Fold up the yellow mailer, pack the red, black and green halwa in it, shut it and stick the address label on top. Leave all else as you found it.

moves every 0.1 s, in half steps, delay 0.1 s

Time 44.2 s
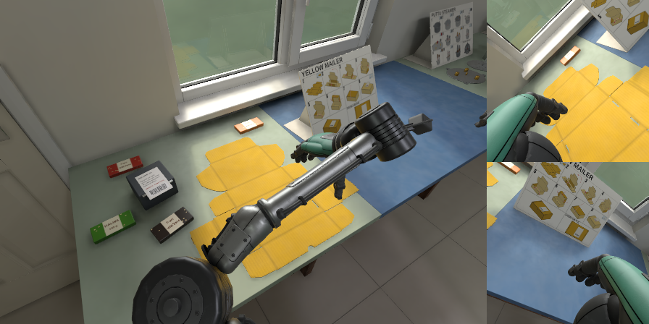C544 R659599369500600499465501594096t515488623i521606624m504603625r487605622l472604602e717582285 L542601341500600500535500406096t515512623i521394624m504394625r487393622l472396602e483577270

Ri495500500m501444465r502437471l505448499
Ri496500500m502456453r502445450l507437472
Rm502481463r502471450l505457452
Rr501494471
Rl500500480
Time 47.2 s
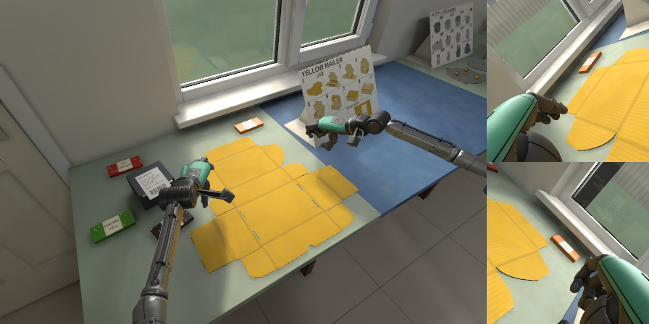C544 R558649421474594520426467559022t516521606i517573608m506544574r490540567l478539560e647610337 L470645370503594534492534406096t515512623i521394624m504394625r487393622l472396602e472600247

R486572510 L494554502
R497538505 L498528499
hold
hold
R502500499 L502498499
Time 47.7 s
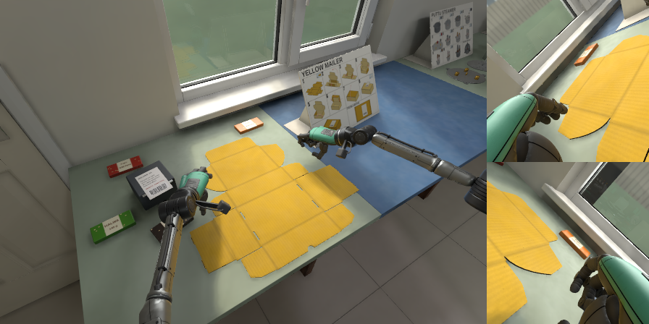C544 R556658422473594521426466558022t516521606i517573608m506544574r490540567l478539560e642614336 L469652370503594534492534406096t515512623i521394624m504394625r487393622l472396602e473604248

hold
R501502502 L500502500
R500512500 L500512500
R500524500 L500524500
R500532500 L500532500
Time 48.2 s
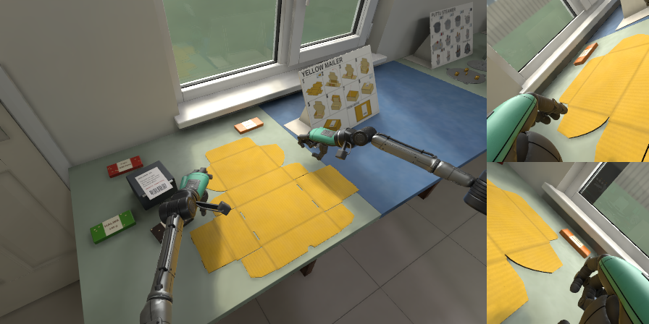C544 R556661422473594521426466558022t516521606i517573608m506544574r490540567l478539560e641615335 L469655370503594534492534406096t515512623i521394624m504394625r487393622l472396602e474605248

R500530500 L500532500
R499520498 L500518500
R502506499
hold
hold
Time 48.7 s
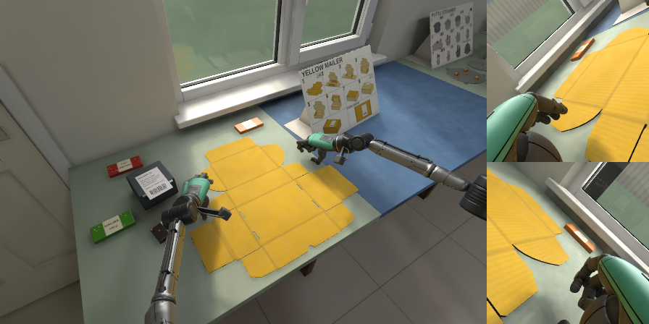C544 R556665422473594521426466558022t516521606i517573608m506544574r490540567l478539560e639616334 L469659370503594534492534406096t515512623i521394624m504394625r487393622l472396602e474607249

R500504500t501500500 L500504500
R500508500 L500508500
hold
hold
hold
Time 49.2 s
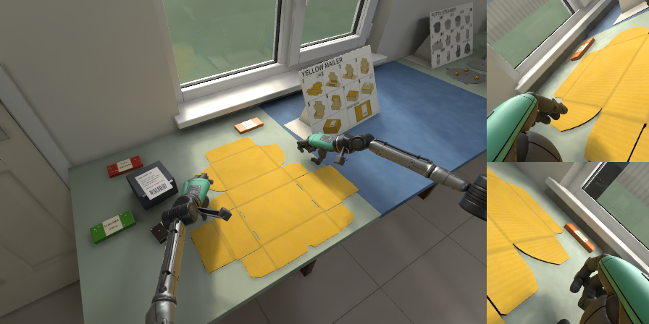C544 R556665422473594521426466558021t517522606i517573608m506544574r490540567l478539560e639616334 L469659370503594534492534406096t515512623i521394624m504394625r487393622l472396602e475607249

R501506498t500499501 L502506499
R503504495e517498502 L505504495
R511504480e542502501 L511504480
R520504466 L520504468
R525504456t501498501 L524504460t502502499
R525504454t501497500 L524504458t502503499e487482460
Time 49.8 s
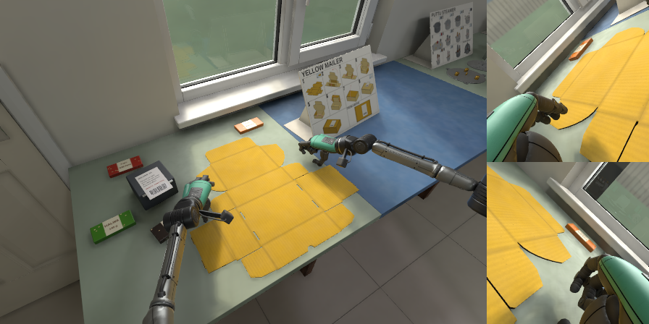C544 R559665418474594521426466558021t516522607i517573608m506544574r490540567l478539560e650617334 L472659366503594534492534406096t514511623i521394624m504394625r487393622l472396602e473605243

R525506454 L524506458
R525506454 L524506460t502504499
R524506452 L524506458t503504499
R523502456 L524502460t503504499
R515480479498494501500 L527482476498504501500t503504499
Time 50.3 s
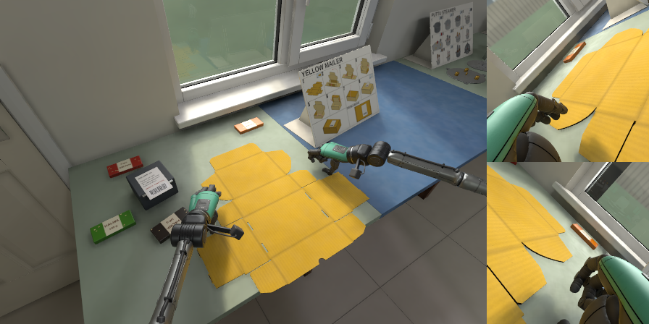C544 R565665406474594522426466558022t516521606i517573608m506544574r490540567l478539560e664619331 L477659356503594534492534406096t514512623i521394624m504394625r487393622l472396602e470601234

R506460500500488500500 L531462493496510501500
R509458502499478496500 L545462498493520504500t501500500
R522478490498468492500t500501500 L562482491487530506500t499498501
R530488479500462492500 L577496485485534506500
R530496475500460492500 L582504482485534506500
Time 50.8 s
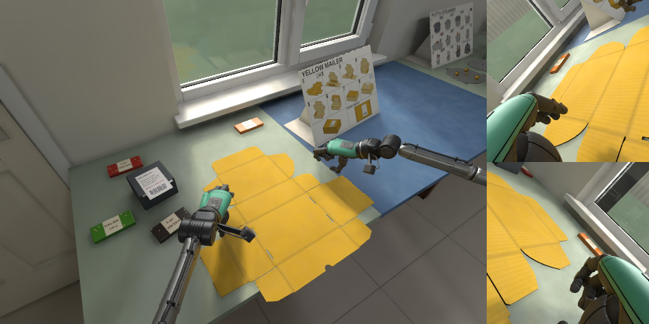C544 R569659403474595516415469544023t517520607i517573608m506544574r490540567l478539560e667614332 L489653352504596527475527407096t516514623i521394624m504394625r487393622l472396602e470599235

R532498473498460492500 L582506482487534506500t499499500
R532498473497460490500 L582506482487534506500e503498526
R532498473497460490500 L580506482486534508500
R532498473497460490500 L582506482486534508500
R532500473497460490500 L582508482485534506500
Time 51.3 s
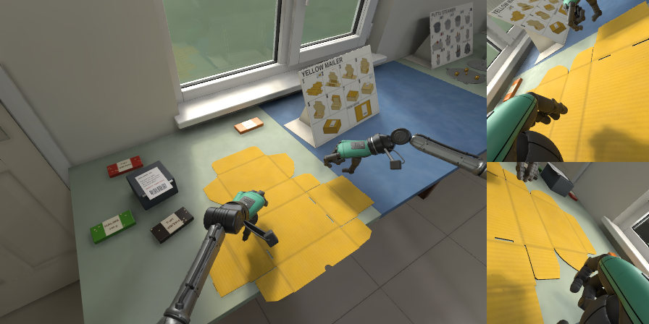C544 R577658396477597507404476511022t517521607i517573608m506544574r490540567l478539560e669614332 L510655347504599513446513417096t515513623i521394624m504394625r487393622l472396602e471600242

R530498473499460490500 L582508482485534506500
R530498473499460490500e493486506 L584506481485534506500
R530498473497462490500 L578506481487532506500
R532498473497462490500 L549502489493520504500
R531500471497460490500
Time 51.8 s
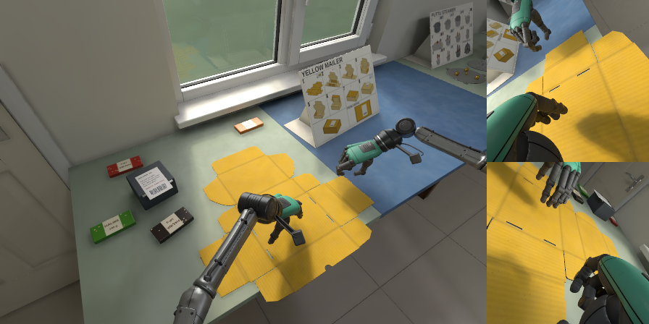C544 R586657389483599499404484477022t517521607i517573608m506544574r490540567l478539560e667612333 L531657342500600501424500435096t515513623i521394624m504394625r488393622l472396602e474602252

R529498471499460490500
R528498474499464490500
R519498485498476492500 L500500500
R509500493
hold
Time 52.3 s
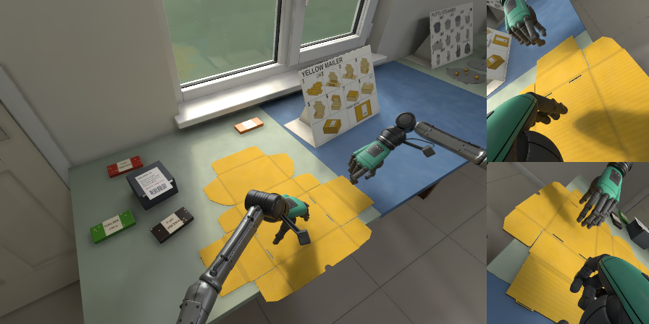C544 R593657383490599495414489450022t517521607i517573608m506544574r490540567l478539560e665610334 L532657342500600500423500436096t515513623i521394624m504394625r487393622l472396602e474602253

hold
R498530501 L501520498
R497558503500498500500 L501538496500498500500
R499560502 L501544496
R499536502 L500534500
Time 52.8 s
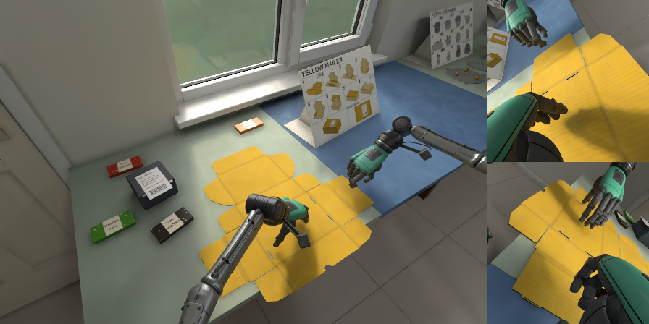C544 R592665383491599494414489450022t517521607i517573608m506544574r490540567l478539560e662613334 L532662341500600500424500435096t515513623i521394624m504394625r487393622l472396602e475604252

R500518500 L499524498
Le501498504
hold
Lt501499501
Lm499498502
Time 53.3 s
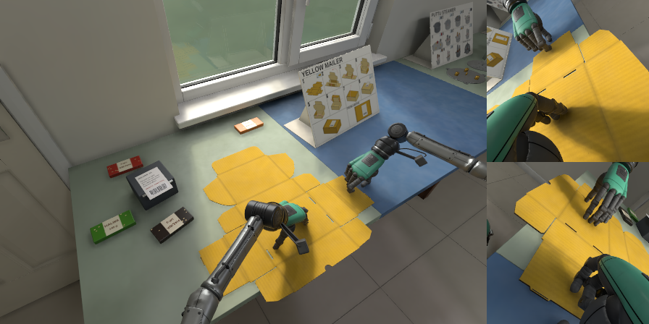C544 R592667383491599495414489450022t517521606i517573608m506544574r490540567l478539560e661614334 L532664341501600503424503435096t515513622i521394624m504395624r487393622l472396602e475604252

R493504498
R488504495
R483502492t500501501
R484502494e501496502 L499520498t501498501
R489502497 Lm499497502
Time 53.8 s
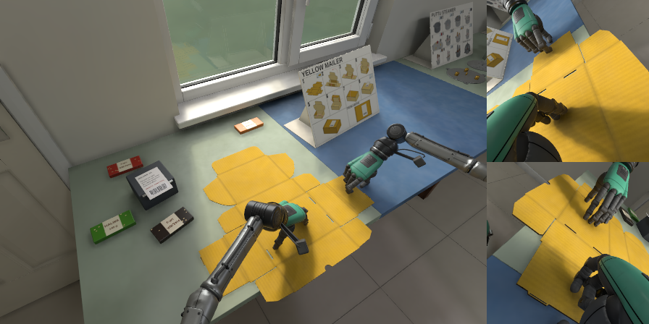C544 R590667382491599495414490450022t517521606i517573608m506544574r490540567l478539560e661614334 L532663341501600503424503435096t515513623i521394624m504395625r487393622l472396602e475604252

hold
Lt501497501m499497501
hold
R499504502 Lm499496500
R496504501
R494504500
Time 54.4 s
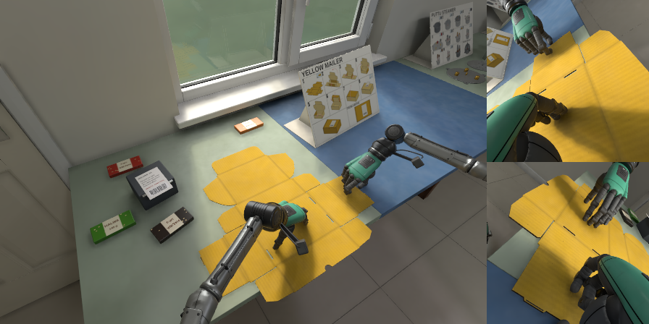C544 R589667381491599495414490450022t516521607i517573608m506544574r490540567l478539560e661614334 L532663341501600503424503435096t515512623i521394624m504394626r487393622l472396602e475604251

R494504500
hold
Rt500501500 Lm498496501
hold
R496502501 Lm498496500
R494498500
R493492498
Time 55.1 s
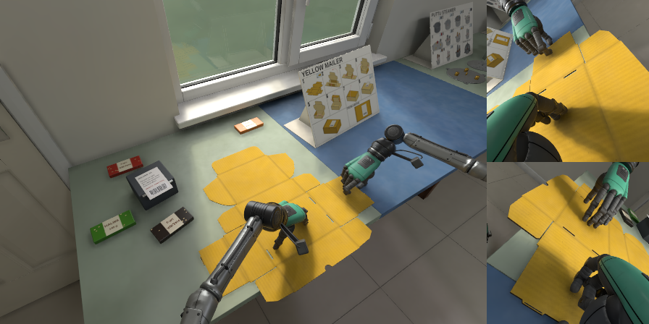C544 R588667381491599495414490450023t516520607i517573608m506544574r490540567l478539560e661614334 L532663341501600503424503435096t515513623i521394624m504394625r487393622l472396602e474604251

R491484498t500502499
R491476498
R489470497t501504498 Lm498495500
R486468495
R481466493t501505497
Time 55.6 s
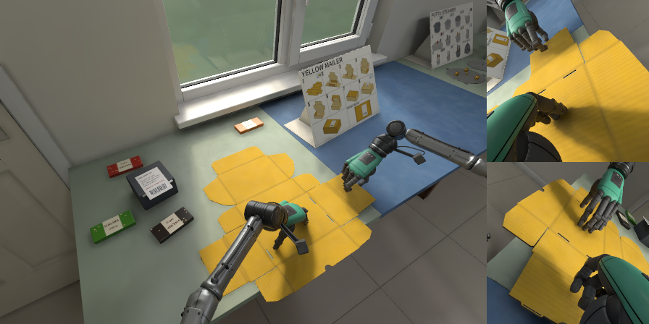C544 R587661380491599495414490450025t516519607i517573608m506544574r490540567l478539560e662612334 L532663341501600503424503435096t515513623i521394624m504394625r487393622l472396602e475604251

R478466489
R473468487t500506497 Lm498494501
R469472486 Lt502497501
R464476483t501506498
R462482481
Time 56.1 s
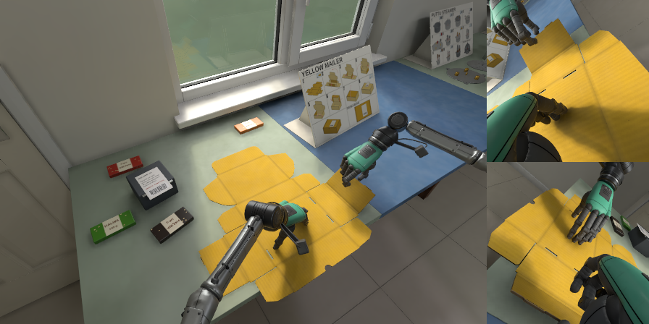C544 R582652377491599495414490450021t517522605i517573608m506544574r490540567l478539560e662610335 L532663341501600503424503435096t515512623i521394624m504394626r487393622l472396602e475604251

R462490481t500503500
R466496482 Lm499494500
R476502490t500501502
R492504500e501494502
R516492514500500500500t500499503
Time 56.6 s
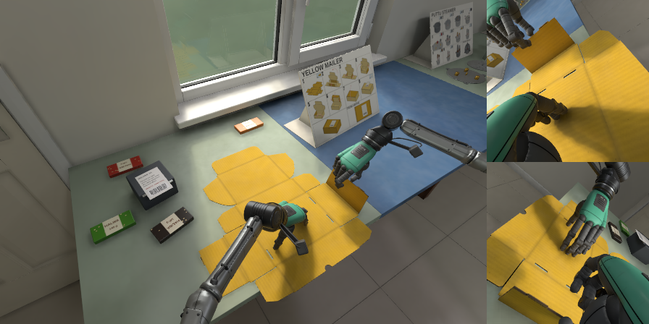C544 R576649374491599495414490449019t517524604i517573608m506544574r490540567l478539560e660609336 L532663341501600503424503435096t515512623i521394624m504393626r487393622l472396602e474604251

R537480523502502499500 L499516502m499494499
R532476504499514504500t500498501 L482494509
R516484475497528511500t500498500 L460470521m498495499
R507492457498534515500t500498500 L439460533t499499500m499501500
R505490451498536517500 L427468535t498501500m501505501
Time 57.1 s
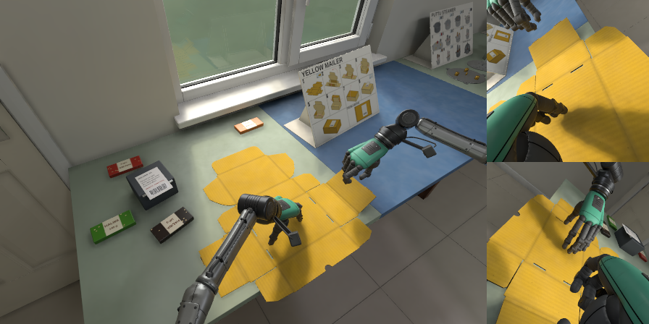C544 R582645371485599497408485464021t516522606i517573608m506544574r490540567l478539560e674609332 L525659345500600501424500435096t517510624i521394624m503388625r487393622l472396602e475602253

R505492449496536516500 L415484538t498502499
R505492451496536516500 L410496541
R504494453497536518500 L416506540
R504494453497536518500 L428512534t500501500
R503496451497536518500 L450520522e510502522
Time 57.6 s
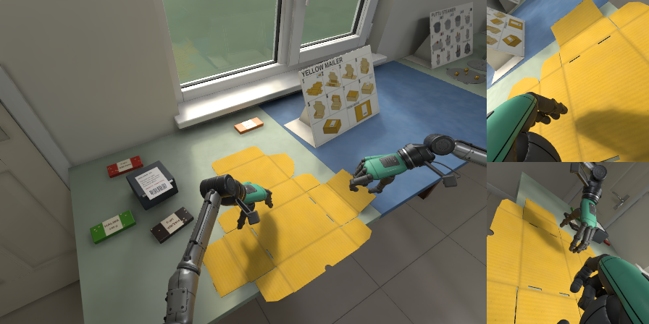C544 R582643359471596502404471496022t516521607i517573608m506544574r490540567l478539560e692608321 L503658355500600500424500435096t515512623i521394624m504393626r487393622l472396602e477603258

R499498451498534515500 L470528512
R493504452500534515500 L487534506
R487510454502534516500 L496538501
R481514453504530515500 L500526500
R478518456506528513500e505536480 L499522498
